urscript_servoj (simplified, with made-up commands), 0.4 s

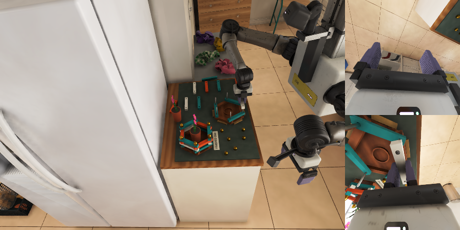R joints 110 33 -112 129 -84 71 14, 374 -102 112, 0 0 -100, -98 20 0, 17. L joints -12 121 23 97 122 -94 18, 429 475 347, 0 0 -100, 0 -100 0, 94. Torso joints 528. Base. Camera 778 807 1036, 1 -70 -71, -98 15 -15
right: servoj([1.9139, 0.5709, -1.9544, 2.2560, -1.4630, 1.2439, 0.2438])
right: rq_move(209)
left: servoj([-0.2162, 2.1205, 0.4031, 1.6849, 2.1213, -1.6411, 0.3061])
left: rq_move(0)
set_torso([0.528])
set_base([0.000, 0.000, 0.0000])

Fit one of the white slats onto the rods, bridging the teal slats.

right: servoj([1.8358, 0.5557, -2.0016, 2.2490, -1.5734, 1.2078, 0.2777])
right: rq_move(225)
